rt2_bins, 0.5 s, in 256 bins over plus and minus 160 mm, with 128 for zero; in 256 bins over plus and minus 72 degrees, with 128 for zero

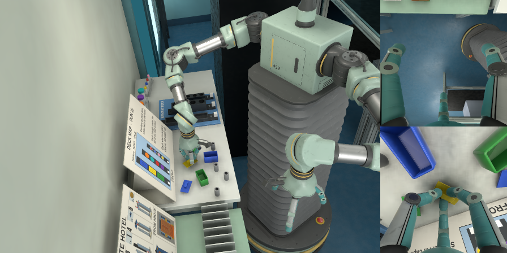R 479 -159 26, 1 0 -100, 100 2 1, 12, tips 0 -12 147, 13 7 147, -13 8 147. L 455 383 270, 0 0 -100, 0 -100 0, 142, tips 0 82 147, 71 -41 147, -71 -41 147. Base. Camera 962 723 1136, -36 -64 -67, -81 57 -11

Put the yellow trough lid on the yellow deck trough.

0 124 122 147 128 128 126 255 128 130 126 121 124 124 135 124 124 128 128 128 128 128 128 0 128 128 128 128 128 128 128 128 128 128 128 128
